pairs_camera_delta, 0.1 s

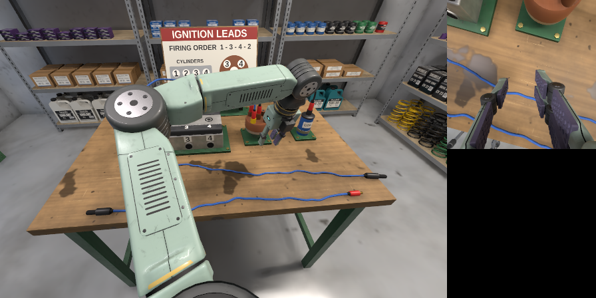R 155 -33 651, -11 53 84, 94 -23 26, 40. Base. Head -6 42. Camera 540, 0 -75 -66

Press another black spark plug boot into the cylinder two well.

position x=+55 y=+10 z=-3 rotation rx=-4.0 ry=-6.1 rz=-8.1 | base forward=+0 left=+0 turn_left=+0.0
